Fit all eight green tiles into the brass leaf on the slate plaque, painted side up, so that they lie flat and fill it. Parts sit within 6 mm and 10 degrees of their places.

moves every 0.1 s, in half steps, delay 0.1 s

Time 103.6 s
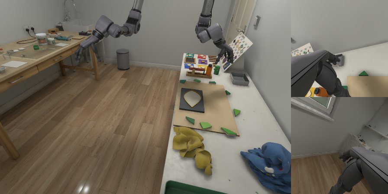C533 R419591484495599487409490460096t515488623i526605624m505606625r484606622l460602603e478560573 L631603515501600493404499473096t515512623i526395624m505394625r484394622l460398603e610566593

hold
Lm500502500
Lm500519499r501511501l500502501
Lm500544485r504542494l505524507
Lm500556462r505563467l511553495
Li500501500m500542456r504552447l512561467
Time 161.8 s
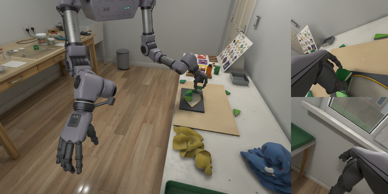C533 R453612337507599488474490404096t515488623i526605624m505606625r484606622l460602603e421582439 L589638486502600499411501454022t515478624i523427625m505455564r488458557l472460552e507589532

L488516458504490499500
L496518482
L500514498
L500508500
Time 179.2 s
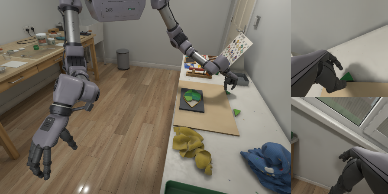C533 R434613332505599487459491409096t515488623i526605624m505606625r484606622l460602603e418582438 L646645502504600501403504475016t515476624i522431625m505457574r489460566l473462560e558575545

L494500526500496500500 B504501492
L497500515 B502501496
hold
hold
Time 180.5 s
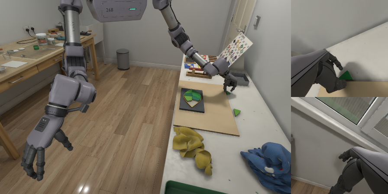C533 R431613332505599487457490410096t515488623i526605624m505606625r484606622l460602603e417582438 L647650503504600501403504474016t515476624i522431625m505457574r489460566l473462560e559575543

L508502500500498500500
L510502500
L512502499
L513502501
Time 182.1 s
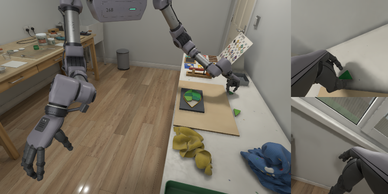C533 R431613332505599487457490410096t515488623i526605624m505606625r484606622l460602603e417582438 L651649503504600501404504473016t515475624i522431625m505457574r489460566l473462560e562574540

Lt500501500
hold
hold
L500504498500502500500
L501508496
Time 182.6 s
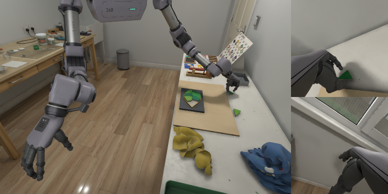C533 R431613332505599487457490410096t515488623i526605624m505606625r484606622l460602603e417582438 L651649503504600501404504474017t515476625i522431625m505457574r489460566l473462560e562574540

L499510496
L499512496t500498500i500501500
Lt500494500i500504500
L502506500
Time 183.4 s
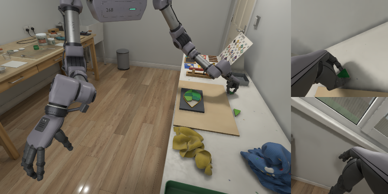C533 R431613332505599487457490410096t515488623i526605624m505606625r484606622l460602603e417582438 L651652502504600501403504474007t515469625i522437626m505457574r489460566l473462560e561575537

Lt501497499i500503499m500500499r500500499
Lt501492497i499508497m500500497r500500497l500500498
Lt501491497i499510497
L500494500t501492497i499508497m500500497r500500497l500500497
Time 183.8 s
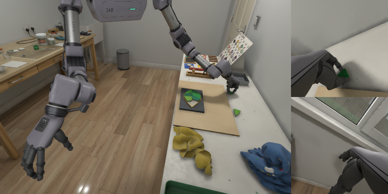C533 R431613332505599487457490410096t515488623i526605624m505606625r484606622l460602603e417582438 L651652502504600501403504474005t515468624i522438625m505457572r489460564l473462558e561575537

L500488500t501492498i499508498m500500497r500500497
L500482500m500500497l500500498
L500476500500502500500m500500497r500500497l500500498
L495456497500508500500t502493498m500500497r500500497l500500498
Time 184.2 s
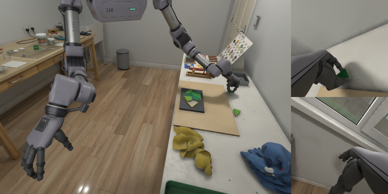C533 R431613332505599487457490410096t515488623i526605624m505606625r484606622l460602603e417582438 L651648502504600501403504475005t514467624i522438625m505456569r489460561l473462556e562574540

L486440493500518500500i499507498m500500497l500500498
L470446485500534500500m500500497r500499498l500499498
L456468478500550502500
L444486472500560502500
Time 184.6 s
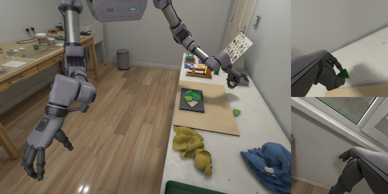C533 R431613332505599487457491410096t515488623i526605624m505606625r484606622l460602603e417582438 L646638499504600501400504497005t514468624i522438625m505456565r488459558l473462553e562569554

L442494471500566502500m500499499r500499499l500499499
L442500471498568500500
L441500469498570500500r500499499
L441500469498568500500
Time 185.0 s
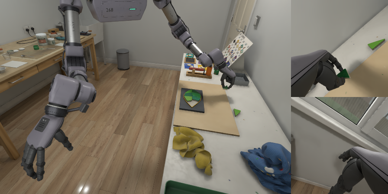C533 R431613332505599487457491410096t515488623i526605624m505606625r484606622l460602603e417582438 L633637492504600499411504545006t514468624i522438625m505456564r488458557l472461552e561564565

L443500468499568502500
L441502469500568502500
L443500468500568500500
L441500469498568500500
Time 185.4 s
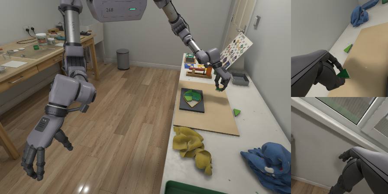C533 R431613332505599487457490410096t515488623i526605624m505606625r484606622l460602603e417582438 L620638486503600498443503582006t514468624i522438625m505455564r488458557l472461552e562560569

L443500468499568502500
L441500469499568502500
L443498468498568500500
L441498467500570500500
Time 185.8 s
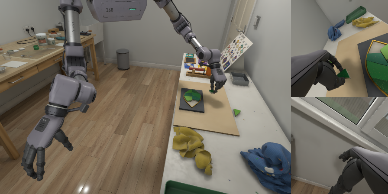C533 R431613332505599487457490410096t515488623i526605624m505606625r484606622l460602603e417582438 L608638479501600497487503599006t514468624i522438625m505455564r488458557l472461552e565558568

L441500467500570502500
L441500467500568502500
L443500468500566502500
L443500468499568502500
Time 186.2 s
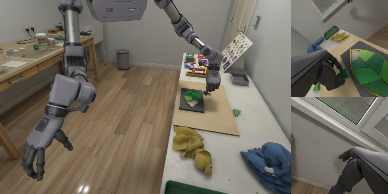C533 R431613332505599487457490410096t515488623i526605624m505606625r484606622l460602603e417582438 L595638473500600497536503593006t514468624i522438625m505455564r488458557l472461552e566563560

L443500467499568502500
L443500467500568502500
L440500465500570502500
L443500467500568500500
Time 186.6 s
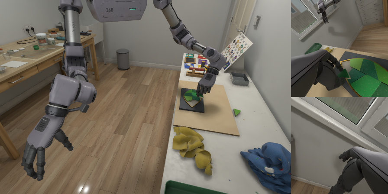C533 R431613332505599487457490410096t515488623i526605624m505606625r484606622l460602603e417582438 L583638466497600497576504565006t514468624i522438625m505455564r488458557l472461552e561573546

L443500467500566500500
L452506472502556500500t502494499
L464512478502542501500
L476516487502526501500
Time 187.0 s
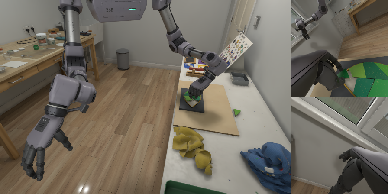C533 R431613332505599487457490410096t515488623i526605624m505606625r484606622l460602603e417582438 L573639461497600499596504529006t515468624i522438625m505455564r488458557l472461552e553581529

L490516492502512500500
L498514499
L500508500
hold
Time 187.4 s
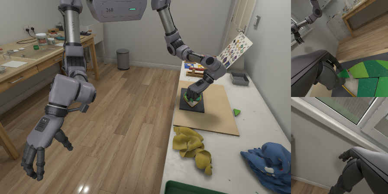C533 R431613332505599487457490410096t515488623i526605624m505606625r484606622l460602603e417582438 L571641460497600500597503524006t515468624i522438625m505455564r488458557l472461552e550582525

hold
L500500498
hold
hold
hold
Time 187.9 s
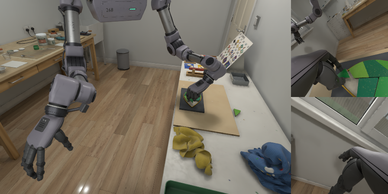C533 R431613332505599487457490410096t515488623i526605624m505606625r484606622l460602603e417582438 L571642460497600500597503524006t515468624i522438625m505455564r488458557l472461552e550582525

L500504502498496500500
L499510502497492503500
L499514502
L500514500
L500510498
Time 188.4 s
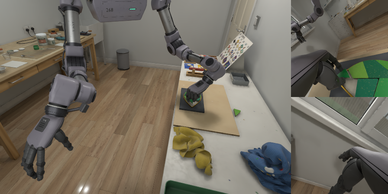C533 R431613332505599487457490410096t515488623i526605624m505606625r484606622l460602603e417582438 L571644460496600498596505527006t515468624i522438625m505455564r488458557l472461552e550582526

L500506500
L500506500499498502500
L502506500499498506500
L502506501499500513500
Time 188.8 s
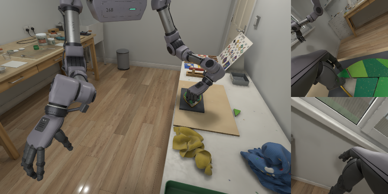C533 R431613332505599487457490410096t515488623i526605624m505606625r484606622l460602603e417582438 L571645460494600497596506528006t515468624i522438625m505455564r488458557l472461552e551582525

L502504501499502515500
L499502504
L495500505
hold
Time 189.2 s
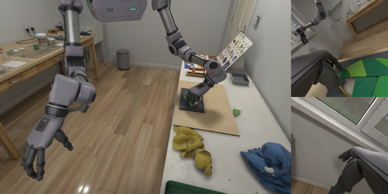C533 R431613332505599487457490410096t515488623i526605624m505606625r484606622l460602603e417582438 L571646460487599497595514527006t515468624i522438625m505455564r488458557l472461552e552581524

L500500500500498502500t501495499i499505499
L501500498t501498500i500501500
Lt500501500i500499500
hold
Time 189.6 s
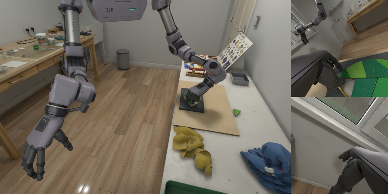C533 R431613332505599487457490410096t515488623i526605624m505606625r484606622l460602603e417582438 L571646460486599497595514528007t515469625i522438626m505455564r488458557l472461552e553581524

Li500499500
Lt500501500i500499500
Li500499500
hold
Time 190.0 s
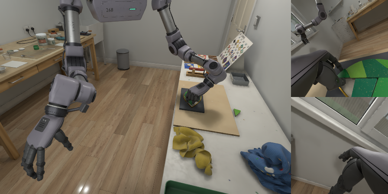C533 R431613332505599487457490410096t515488623i526605624m505606625r484606622l460602603e417582438 L571646460486599497595514528009t515470625i522436626m505455564r488458557l472461552e553581524

hold
hold
L500496500
L500490500
L500484500
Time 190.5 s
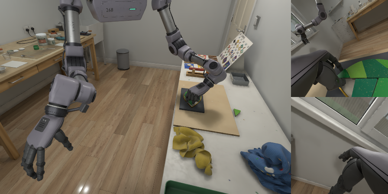C533 R431613332505599487457490410096t515488623i526605624m505606625r484606622l460602603e417582438 L571645460486599497595514528010t515471625i522436626m505455564r488458557l472461552e553581525

L500482500
L500486502t500501500m500501504r500501503l500501503
L500490502m500500506r500501505l500501504
L500494500m500500506r500501505l500501505
